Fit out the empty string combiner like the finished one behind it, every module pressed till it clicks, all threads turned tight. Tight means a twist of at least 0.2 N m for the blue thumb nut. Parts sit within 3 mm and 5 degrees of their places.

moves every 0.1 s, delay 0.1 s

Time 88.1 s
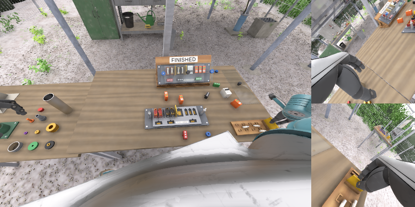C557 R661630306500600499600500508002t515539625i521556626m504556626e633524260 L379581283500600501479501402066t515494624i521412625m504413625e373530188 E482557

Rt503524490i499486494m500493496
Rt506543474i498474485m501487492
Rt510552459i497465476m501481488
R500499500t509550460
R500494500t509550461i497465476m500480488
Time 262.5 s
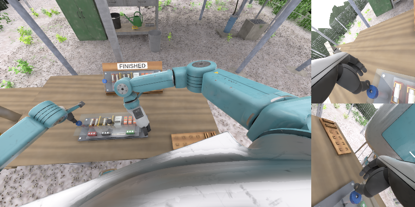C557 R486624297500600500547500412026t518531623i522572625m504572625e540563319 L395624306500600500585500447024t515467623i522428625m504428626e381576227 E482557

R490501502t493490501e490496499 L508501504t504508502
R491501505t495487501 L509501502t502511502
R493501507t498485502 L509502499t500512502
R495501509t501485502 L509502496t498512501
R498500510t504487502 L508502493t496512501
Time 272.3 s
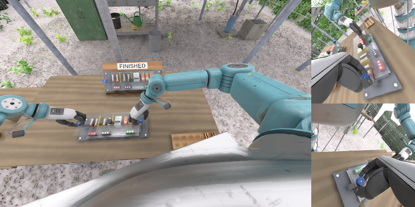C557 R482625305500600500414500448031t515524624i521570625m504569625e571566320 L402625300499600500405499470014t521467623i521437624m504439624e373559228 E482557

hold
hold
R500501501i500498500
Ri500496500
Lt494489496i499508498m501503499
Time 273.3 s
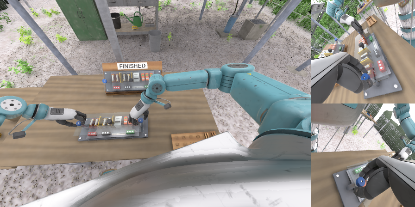C557 R482624305500600500414500448031t515523624i521569626m504570625e571565320 L403625300499600500407499463019t520470624i521436625m504436625e373559226 E482557

Lt498502499i500496500m500497500
Ri501500500 Lt498502499i500496500
Li500496500
Rt500503501i500495500m500495500 Lt496503501i500501501m500503501
Rt500509501i500489500m500490500 L500500499t497503501i500508501m500509501
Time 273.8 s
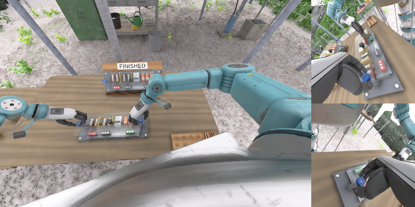C557 R482624305500600499414499448031t515523624i521569626m504570625e571566320 L403625301500600501407500463026t518473623i521431624m504433625e373560227 E482557

R501501500t500512500i500488500m500488500 L500500498i500509501m500510500
R501502501t500506500i500493500m500494500 Li500507500m500506500
R501503501t501505498i500494498m500499499 Lt500498500i500501499m500501499
Rt502518494i499486495m500495497 L499502499t501488498i499506497m501503498
Rt503529488i498478491m500491495 Lt502477493i499514494m501507496
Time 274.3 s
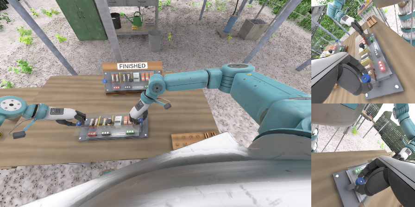C557 R482624305499600499414499448017t515529625i522563627m504561626e571565320 L403624301500600501407501463021t515475624i521438625m504440625e373559226 E482557

Rt504534485i498475489m500489495 Lt503469488i499520492m501511495
Lt503471489i499520492
Ri499475489 Lt504471489i499521492m500512495
R500503501501503499500 L500501499499503500500
R500502501501511499500i498475489 L500501499499510500500
R500502501501517500500 L499501499500517500500t504471488
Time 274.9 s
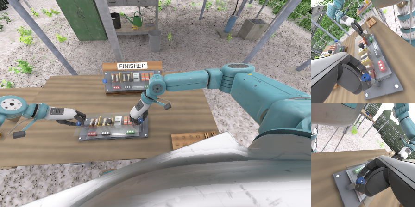C557 R482624305500600499413500451013t514532624i525559625m503560625e572566319 L403625301500600500406500466014t515470624i524440625m504442625e373560227 E482557

R500502501501520500500 L499501499500520501500
R500502501500520500500i494480491m501488495 L499501499500520501500
R500502501500520500500 L500501500500520500500t501477491i496516493m501508496
R500502502500521500500t511532486m501487494 L500501500499520500500t499478492
R500502502500521499500 L500501499499520501500t498475490i496518492m501508496
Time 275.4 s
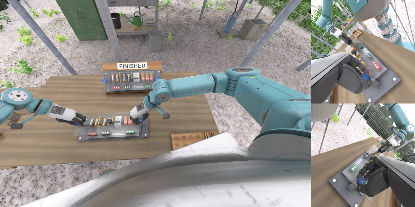C557 R482625304499600500401499483012t508532623i526556625m504562625e576568317 L403625301501600501400501501013t519469623i523440625m503444625e376562235 E482557

R500502503500519499500t515533486m501486494 L500501499500518501500t498472489i497521491m502509496
R500502503501514500500 L499501499500513500500
R500502504501510500500t518533485i494482491m501484493 L499501499500509500500t495473489e502497508
R500500500500500500500 L500500500500500500500
Rt520533485
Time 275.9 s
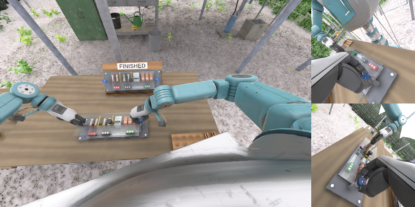C557 R482625304499600500400499506011t506533623i526554624m505563625e578573314 L403625301501600500403501524012t523469623i521439625m504445624e379562242 E482557

Lt492473488
Rt521533484i493482490
Lt491473489
Rt518531486i494481490m500485494 Lt496476491i498520492m501507497
Rt501514496i499492497m500493498 Lt495489497i499509497m500503499
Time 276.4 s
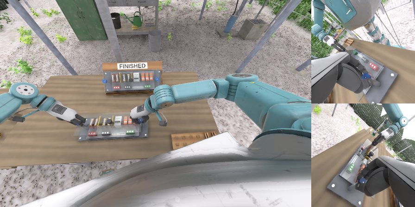C557 R482625303499600499400499503002t523540622i522553623m504563625e578572315 L403625301501600501402501521012t522469623i521439625m504445625e378562241 E482557

R502499505t483488504i504502501m501501500 Lt500501500i501500500m500500499
Rt484487503i504503501m501503500 L499500499i501499500m500499500
R502501506501501499500t484487502i502504501m501503500 L498501498499500501500t500501500i500499500m501498500
R501502506501500499500t488492500i502504500m500502500 L498502497t499502500i500498500m501498500
Rt492495499i502505500m500503500 Lt499504500i500497500m500496500
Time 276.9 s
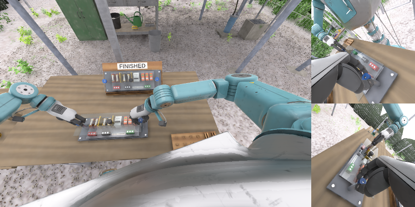C557 R482625303500600500400500504016t512530624i525557624m505566625e577572315 L403624301500600500402500521016t523471624i522436626m504443625e378562241 E482557

R500501503t499492500i501513500m499509500 Lt496507501i500493500m500487500
Rt504494501i498514501m499510500 Lt495504501i499492500m500485500
Rt505497501i494513501m498510500 Lt495502501i499492500m501488500
Rt505503501i493506501m499503501 Lt495497500i499497500m500499500
Rt503509500i496494500m500492500 Lt497491500i500507501m500510501
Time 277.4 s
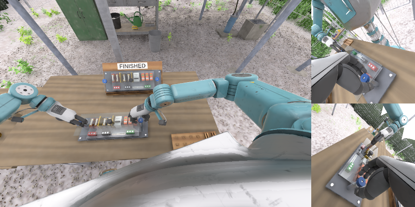C557 R482625304500600500400500503036t512523624i523572625m504576625e577572315 L402625300500600500402500521033t517477625i521430625m504427625e378562241 E482557

R499500501t502513500i499489500m500489500 L500500501t498487500i500510501
R499501501i501488500m500488500 Lt500494500i500512500m500512500
Rt501498500i501489500m500488500 L500502501t500496498i500502498m500500498
R500502501t501509497i500497498m500500499 Lt501485494i500507496m500502497
Rt502522491i499490495m501499497 Lt503472488i499514494m500506496
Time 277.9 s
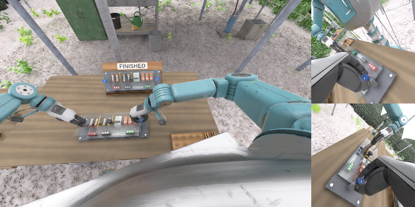C557 R481624305500600500400500503018t515529625i522562626m504562626e577572315 L402625300500600500402500521018t515470625i521437625m504437625e378562241 E482557

R501502500t503534485i499484492m501496496 Lt503469486i499518493m501509496
Ri499483493m500494497 Lt503471487
Ri499482493m500493497 Lt503470487i500518493m501510496
hold
R498501500500506500500 L501500501501506500500i499518493
R498501500500513500500 L501500500501514500500
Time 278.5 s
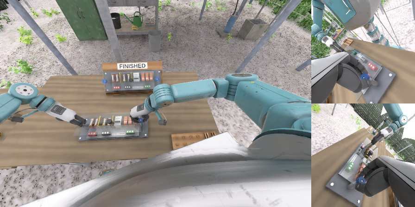C557 R482625305500600500400500503015t516533624i522562624m504563624e577572315 L402625300500600500402500521014t516467624i522438624m504437624e378562241 E482557

R499501501500517500500 L501500500500518500500
R499501501500519500500 L501501500500520500500
R498500502501520500500 L501501500500520500500t499470486m500508497
R498500502501520500500t508530487 L500501500500520500500
R499500503501516500500 L500501500499517500500
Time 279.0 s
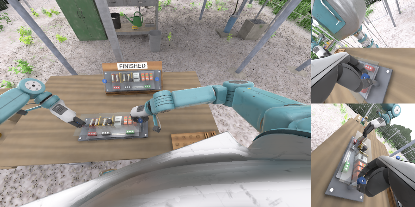C557 R482625304500600499405500532014t511533623i523561624m504564624e576578311 L402625300500600501413500549013t521467624i521438624m504439624e381562248 E482557

R499500503501511500500 L500501499499512500500t494471487i499519493m501506498
R499500503501509500500t512530487m501491497 L500501500500509500500
R499500503500508500500 L501500500500508500500
R500500504500507500500t514530487 L501500500500507501500t492472487i500518493m501507497
R500500504501507500500 L501501500500507500500
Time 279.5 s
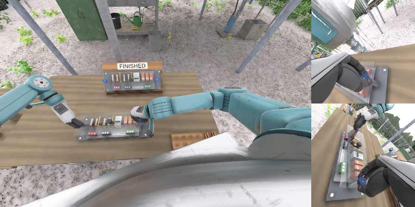C557 R482625304500600499413500550013t508534623i523560624m505564624e574582309 L402625300500600500425500566012t522466623i520438624m503439624e384562252 E482557

R500500503501508500500t516530487 L501501500500507500500
R500500504500508500500 L501500500500508500500t490472487i499516493
R500500504500508500500t517531486e495502500 L501500500500508500500
R500500500500500500500 L500500500500500500500
Rt519531486 Lt489472487m502508496
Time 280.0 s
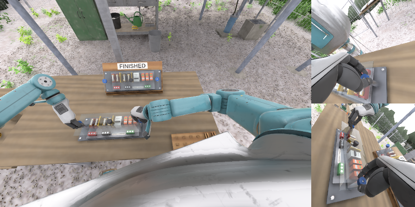C557 R482625304500600499419500559014t508533623i523560624m505564624e573584308 L402625300500600500433500574011t522466623i521440624m503439624e385562254 E482557

R500500501
Lt488473487i499516494m502509496
hold
Rt517530486i497484493m500490496 Lt490473488i499515494m501509496
Rt510515495i498492497m500495498 Lt493487495i500507497m501505498
R500499501t500499500i500501500m500500501 L501499501t501500500i501500500m500501500
R500499502m500501500 Lt500501500i500499500m500499500
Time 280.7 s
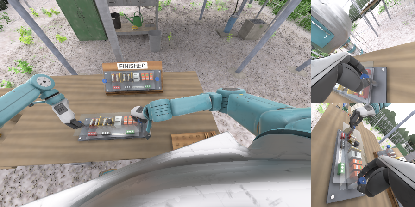C557 R482625304500600499417500556015t509533623i523561624m505565624e573583308 L402625300500600500431500572013t521466623i521439624m503438624e385562253 E482557

R500500504t501499500i500501500m500502500 L502500501t499501500i499499500m500498500
Rt501499500i500501500m500502500 L502501501500491500500t498502500i499499500m500497500
R501501502t500498500i500503500m500504500 L502501501500477500500t498503500i500497500m500496500
Rt503493500i499507500m500505500 L501501501500468500500t495507500i500493500m501495500
Rt505493501i499507501m500506501 L500500501500465500500t493508501i500491501m501495501
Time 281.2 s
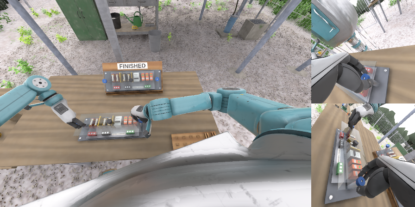C557 R482625305500600499418500557022t509529624i524564624m505568624e573583308 L403625300500600500417500556021t522471624i521435624m503434624e384563251 E482557

Rt504496501i498508501m500506501 L500500500500473500500t492507500i500491501
Rt503499500i498506501m499505501 L500500500500487500500t496502500i500493501
Ri498505501m499504501 Lt499500500
Ri498504501 L500501501t501499500
Li500497500
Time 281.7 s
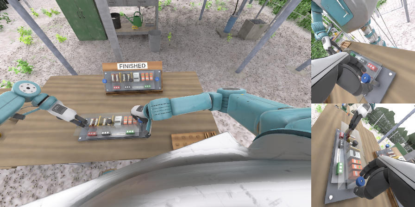C557 R482624305499600499418500557035t515524624i520573625m504575625e573583308 L403624300500600499404500528034t515477624i521425625m504430625e380563243 E482557

L499501500t500494500i500506500m500506500
Lt500489500i500512500m500512500
Ri500501500 L498502500t500489500i500512500m500512500
Ri501501500m501500500 Lt500499500i500513500m500506500
Ri501500500 L499503500t501494498i500503499m500503499
Lt502481493i499509496m501507496
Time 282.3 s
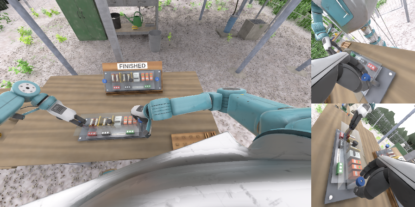C557 R482624305499600500418500557035t515524624i520574625m504575625e573583308 L402624300500600500404500529018t515471625i521436626m504438626e380563243 E482557

Ri501499500m500499500 Lt503469488i499515493m501510495
Lt503468487i499517493m501512495
Ri501499500 Lt503469487i499518493m500513495
hold
Ri500499500m500499500 L499502500500504500500
Ri500498500 L500502500500512500500t502469487
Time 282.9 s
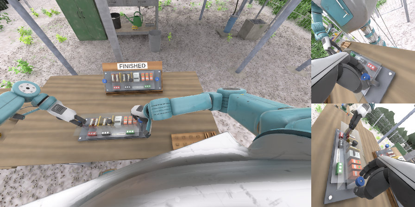C557 R482624305499600500418500557035t515524624i521573625m504574625e573583308 L402625300500600500404500529015t516468624i521438625m503439625e380563243 E482557

L500502500500518500500e506497514
L500502500500520501500
Rm500499500 L499502500500520501500
Rm500497500 L499502499500519500500t498469486
Ri500498500m500497500 L499502499500519500500
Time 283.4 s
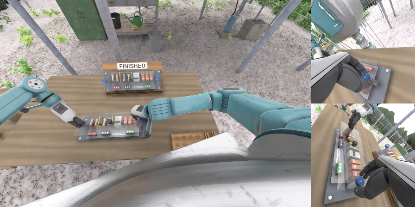C557 R482624305499600500418500557034t515524624i521572626m504573625e573583308 L402624301500600500416500554014t520468624i521437625m503441625e382562249 E482557

L499502499499520501500t496469486i500520492m502509495
L498502498499520501500
R500502499500500499500i499498500 L498502498500520501500
L497502497500517500500t495470487m500507497
L497502497500512500500
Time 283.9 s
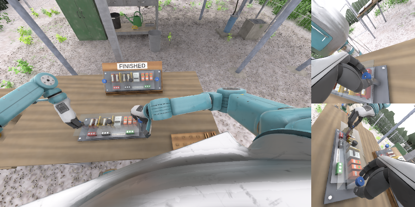C557 R481624305499600500418500557032t515524624i521572626m504570625e573583308 L403624301500600500439500579013t520468624i522436625m505443624e386562255 E482557

L497502498500509501500
L498502498499508501500
L498502498499508501500t494471486e502497503
L498502497500508500500
L498502497500506500500
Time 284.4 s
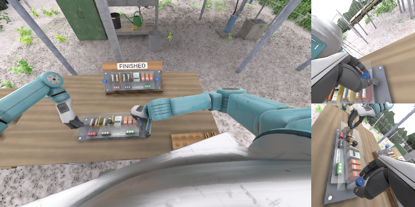C557 R481624305499600500418500557032t515524624i521571626m504570625e573583308 L403625301500600500452500588012t520467624i523436625m503443624e388562257 E482557

Ri500499499 Lt492471487
hold
Ri501499499
hold
R500501499i500500501
Ri500500501 Lt490471487
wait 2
R500502499t500496500i500505500m500504500 Lt495480492i498514495m501505498
Rt500490500i500512500m500510500 L498503497t497494498i499504499m500501499
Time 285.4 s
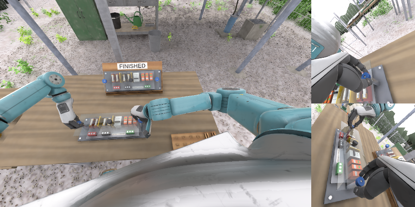C557 R481625305500600500418500557031t515524624i521570625m504570625e573583308 L403625301500600500456500590011t520467624i523436625m503444624e388561258 E482557

Rt500487501i500518500m500514500 Lt500501500i500499500m500499500
R500501500i500518499m500513500 L497502498t499501500i500498500m500498500e498496500
R500494500t500494500i499513499m500510500 L497494498t499501500i501498500m500497500e496490500
R500483501i500504500 L496483498500499500500t499502500i500497500m500497500e492483498
R501466504i500496501m500501500 L491465495500491500500t498506500i500494500m500492500e484473491
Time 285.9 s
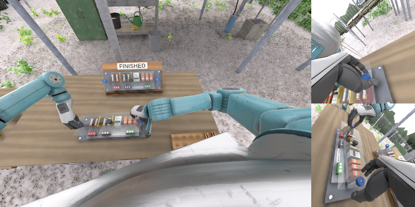C557 R482624305500600500418500557062t515510625i521590625m504586625e573583308 L403624301500600500457500590017t521470624i523435625m502441624e387559258 E482557

R505454509i500493501m500497500 L483452491500481500500t496512500i499488501m500484500e478472482
R511452521 L473450487500471500500t496515501i499484501m501481501e474474468
R518459531m500497500 L465455482500463500500t497515500i499484500m501483500
R528468533 L460461480500458499500t498510500i499491500m501491500
R536473527 L459466479500458499500i499498500
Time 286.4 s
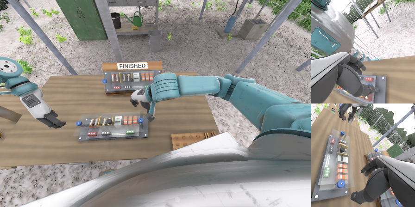C557 R486603313500600500418500557060t515509624i521585626m504585625e576572315 L392602295500600500425499566052t517485625i522417626m503420625e376546245 E482557

R543476508 L464473481499462500500i499502500
R546478489 L470480485499469500500
R536484483 L479487489500478500500
R518493490 L486492493500486500500
L493496497500493500500
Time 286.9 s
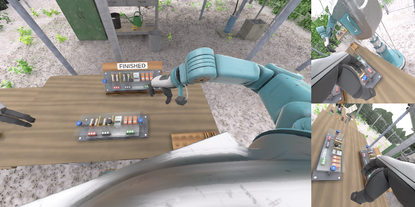C557 R507590316500600500418500557060t515509624i521585626m504584625e597561311 L375588286500600500400500509060t515491624i521416625m504416625e369541226 E482557

hold
hold
hold
hold
hold
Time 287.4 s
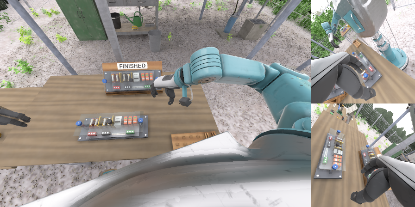C557 R508590315500600500418500557060t515509624i521585626m504584625e598560311 L373587285500600500400500503060t515491624i521416625m504416625e369541223 E482557

hold
hold
hold
hold
hold
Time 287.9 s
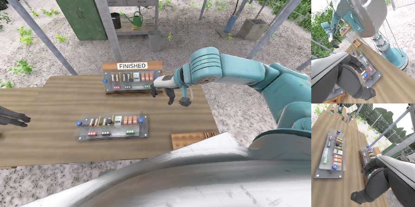C557 R508590315500600500418500557060t515509624i521585626m504584625e598560311 L373587285500600500400500503060t515491624i521416625m504416625e369541223 E482557

hold
hold
hold
hold
hold
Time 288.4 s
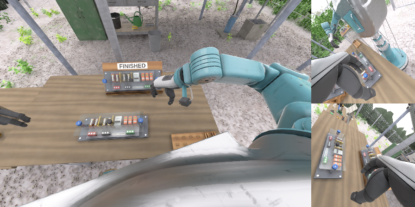C557 R508590315500600500418500557060t515509624i521585626m504584625e598560311 L373587285500600500400500503060t515491624i521416625m504416625e369541223 E482557

done
